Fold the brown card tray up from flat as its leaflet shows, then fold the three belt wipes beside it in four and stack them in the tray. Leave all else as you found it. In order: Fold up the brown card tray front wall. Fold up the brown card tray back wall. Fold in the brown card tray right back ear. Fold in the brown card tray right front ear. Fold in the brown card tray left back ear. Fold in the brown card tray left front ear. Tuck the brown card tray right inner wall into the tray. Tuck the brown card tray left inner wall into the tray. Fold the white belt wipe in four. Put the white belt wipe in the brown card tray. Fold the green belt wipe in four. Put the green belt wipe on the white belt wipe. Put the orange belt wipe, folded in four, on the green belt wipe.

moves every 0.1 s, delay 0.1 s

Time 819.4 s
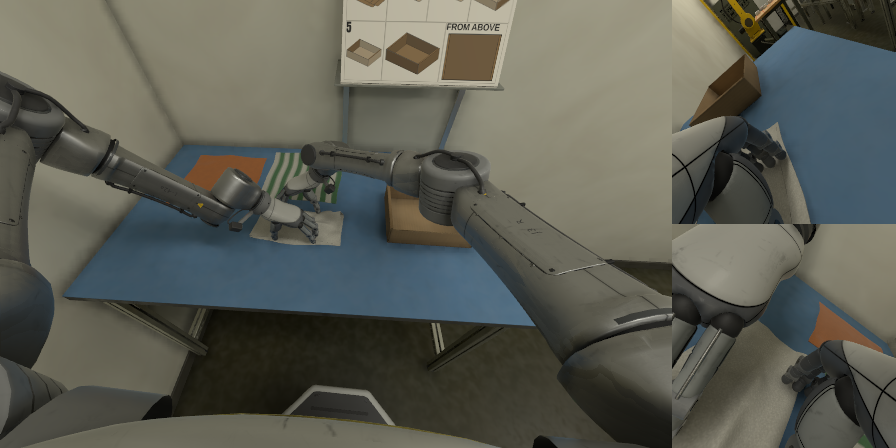C550 R471647390497600497400498508099t509493633i525609636m506609635r488609632e549567328 L469647362503600507400503499100t509507633i525391635m506391635r488391632e391537326 E505550

R501500498t501506500i500495500m500495500r500496500 L500501499t501495500i500506500m500506500r500504500
R500501498t501509501i500492500m500492500r500493500 L499502499t501491501i500509500m500509500r500508500
R499500498t502512501i500491500m500489500r500490500 L498502499500500500500t502488501i500509500m500511500r500510500
R498500498t502514501i500490500m500488500r500490500 L498501499t502486501i500510500m500512500r500510500
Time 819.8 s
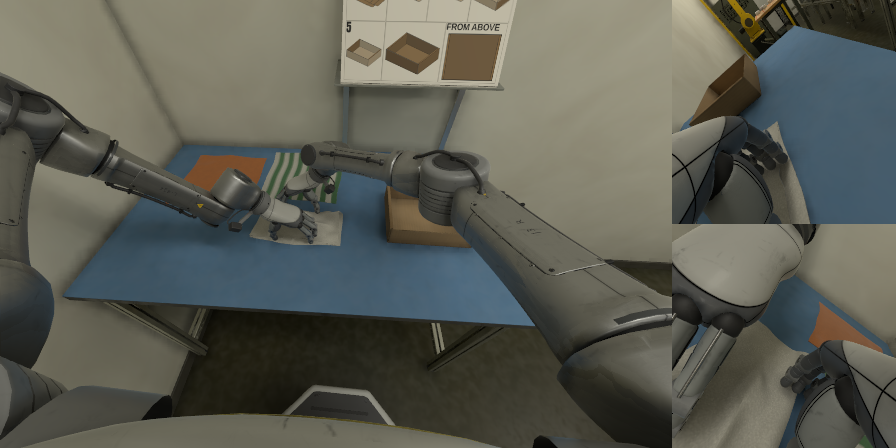C550 R471647390497600498400498508088t510497633i525600636m507603635r489602632e548567328 L468648362503600507400503499088t510504633i525400635m506398635r489399632e391537326 E505550

R498501499500500501500t502513501i500490500m500488500r500489500 L498502500t502485501i500511500m500513500r500510500
R497501498t500501500i500490500m500488500r500489500 L498502500t500499500i500512500m500512500r500510500
R497501498i500490500m500489500r500489500 L498502500i500512500m500512500r500511500
R497501498i500489500m500489500r500490500 L497502500i500512500m500512500r500511500
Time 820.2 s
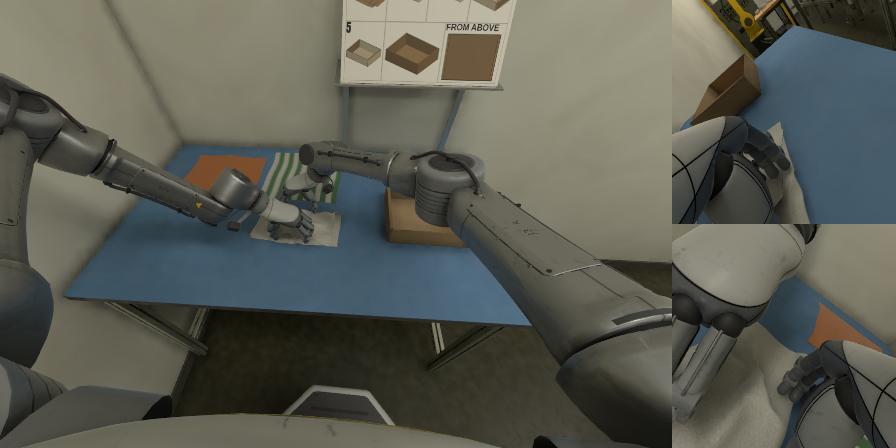C550 R469647391497600498400497508074t510498633i525588636m507589635r489587632e546568328 L467647362503600507400503499072t510500633i525411635m506412635r489412632e390537326 E505550

R498501498t500503501i500494500m500492500r500496500 L495502500t501489501i500504500m501500500r500504500
R498501498t501520501i500493499m500497499r500498500 L495502500t502472499i499512498m500502499r500502500
R498501498t503537498i499486497m500494498r500498500 L496502500t503458494i498520496m500507498r500501500
R497501498t504549493i498481495m500491497 L498503499t504456492i499521496m500511498r500503500
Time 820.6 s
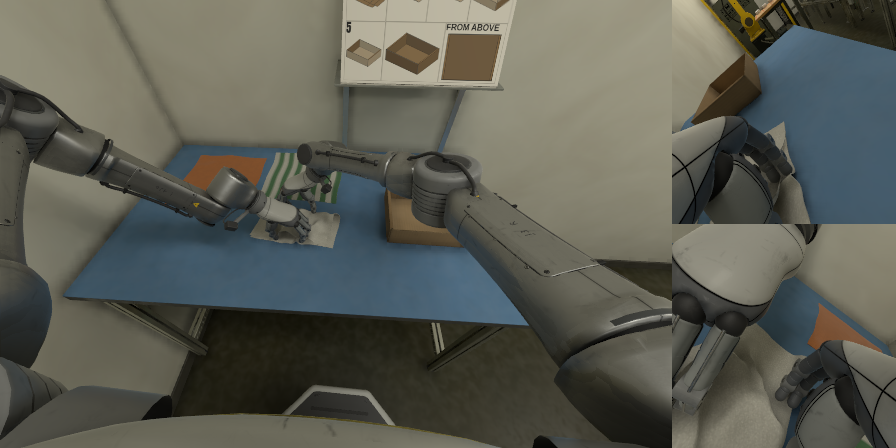C550 R469647391498600498400498508057t511506634i524576635m507582634r489582632e545568328 L465647363503600507400503499044t513482634i524425634m506419634r489417632e390536326 E505550

R496501498t504544492i499483496m500490498r500496499 L500503499t503463489i499519496m500514498r500506500
R496501498500500502500t503535489i499483496m500485498r500493499 L498500500t500484495i499513498m500513499r500508500
R498499498t499512496m500487499r500491500 L496500499t498500501i500507499r500510500
R498498497t498500501i500493500m500491501r500490500 L496500499t497506503i500504500m500506501r500511500
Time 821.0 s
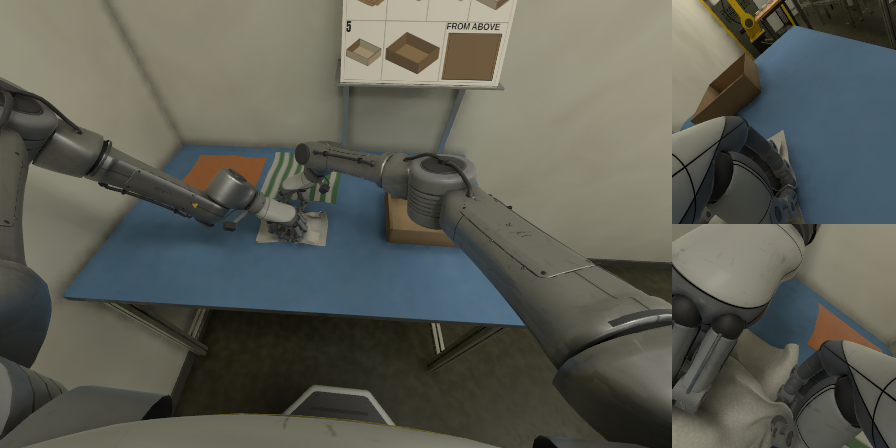C550 R467647391496600497400497508002t518544628i523560632m507565632r489574631e544568327 L465648363503600507400504499004t518454628i523437633m506432633r489426632e389537325 E505550

R498499497t497495503i500496501r500490500 L497500499t497507503i501503501r500511500
R498500498t498494503i500497501m500498502r500489500 L497501500t498507503i500501501m500504501r500509499
R498500498t498495502i500498501m500498501r500489500 L496501500t498506502r500506499
R498499498t498495502r500491500 L495501500t498505502i500500501r500504500
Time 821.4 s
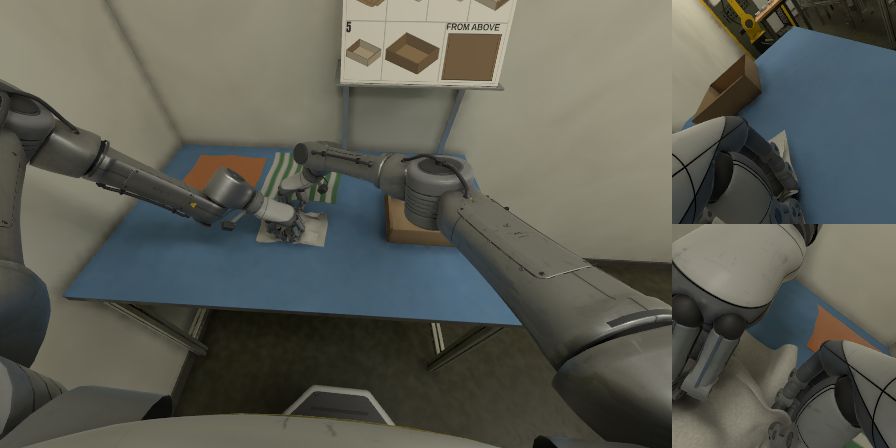C550 R466647391496600498400496508004t517538632i524557633m507561634r489561632e542569327 L464647363504600507400504499011t516463632i524439634m507433635r489438631e388537325 E505550

R499500499i501500501r500494500 L495502500t499504501i501499501r500503500
R499500499t499496502m500499501 L496502500t499503501
R499500498t499497501r500498500 L496502500m500504500r500502500
R498501499m500498501r500498500 L496502500t499502501
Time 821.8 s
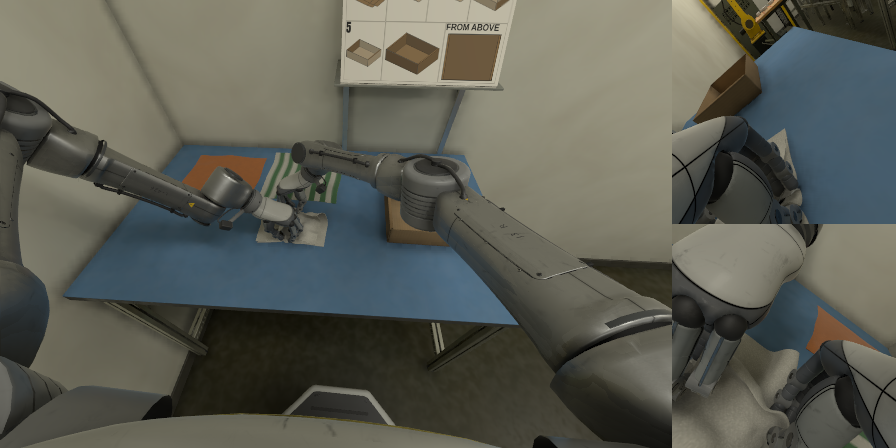C550 R465647391496600498400496508007t516535633i525557634m507560635r489555632e540569326 L463647363504600507400504499015t516467633i525437635m507433636r489441631e388537325 E505550

R498501499i500499501m500498500r500498500 L496502500
Rr500498500 L496503500
R500501499501500501500 Lm500506499r500501500
Ri500499500m500499500r500498500
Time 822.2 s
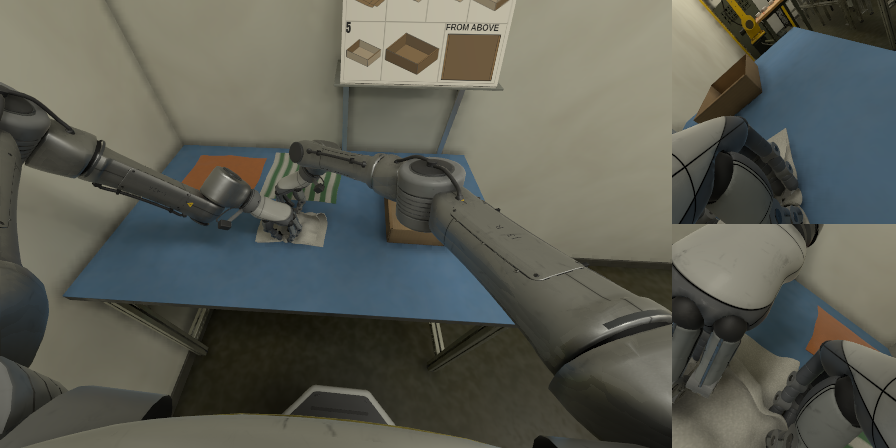C550 R464647391496600498400496508008t516532634i525556635m507558635r489552632e539569326 L462647364504600507400504500017t516468634i525438635m507432636r489442632e387537325 E505550

hold
hold
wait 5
R501499499i500501500m500501500r500502500 L498499499t500502500i500499501m499504499r500499500
R501498499t500500501i501506500m500505500r500509500 L499495499t499507500i500491501m499495499r500489501
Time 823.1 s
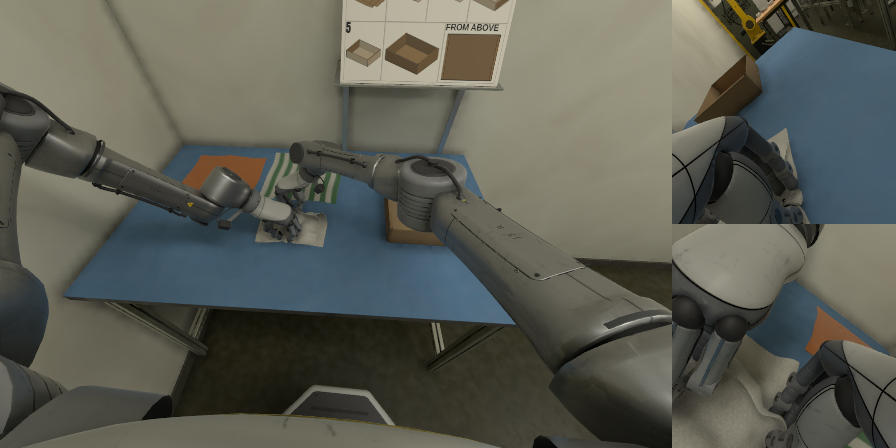C550 R463647391496600498400496508008t516532634i525555635m507557635r489551632e539569326 L462647364504600507400504499017t515468634i525438635m507433637r489443632e387536324 E505550

R502496498t500499500i500513500m500511500r500514501 L501492499t498514500i500480501m500485499r500478501
R503495497t500499500i500514500m500512500r500514500 L502489499t498514500i500479500m500484499r500475500
R504494496t500499500r500508499 L501488498m500486500r500484499
R504494496r500507499 L499489497500500500500t499505500i500494499m500492500r500491499
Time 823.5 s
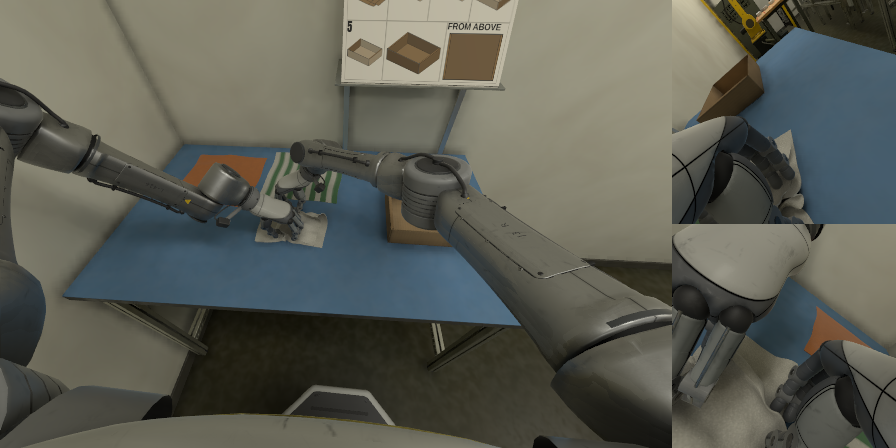C550 R464646391496600498400496508021t515531634i525568635m507569635r489566632e543568326 L462644363503600507400503499048t513482634i525417636m507419635r489419632e388532323 E505550

R504495497 L498490497
R502496497 L498492498t500501500i500499500
R502496497 L499494499
L499495499
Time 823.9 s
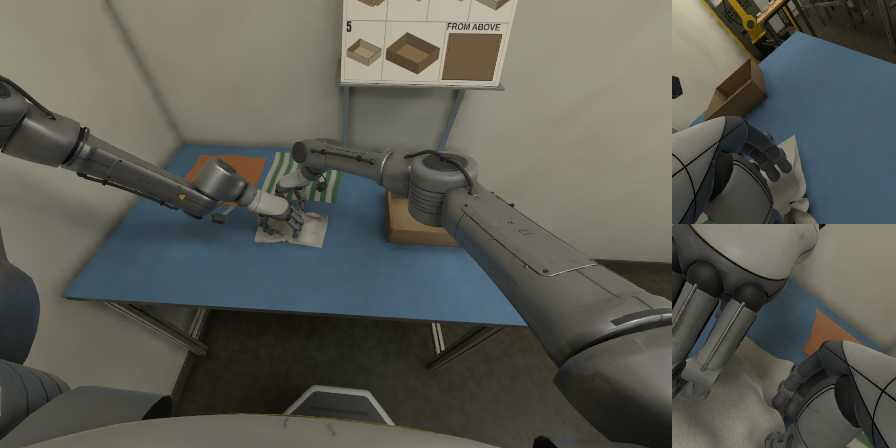C550 R465645390496600498400496508024t515531634i525571635m507570635r489571631e545567327 L461640363504600507400504499056t513485634i525413635m507413635r489413632e387530322 E505550

hold
L501498499
hold
hold
